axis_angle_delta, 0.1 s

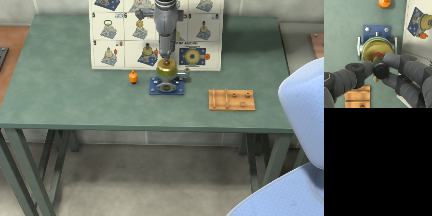R 763 82 163, 5 -2 -100, 94 -35 5, 11, tips 0 -17 176, 15 18 178, -15 16 177. Base. Camera -232 378 1070, 64 -18 -75, -28 -96 -1

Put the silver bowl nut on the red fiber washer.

position: 0.0 -0.1 -0.5; gripper: 0.0; thumb: 0.0 1.4 -0.6; index: 0.0 -1.3 -0.5; middle: 0.0 -0.9 -0.3
base: 0.0 0.0 0.0
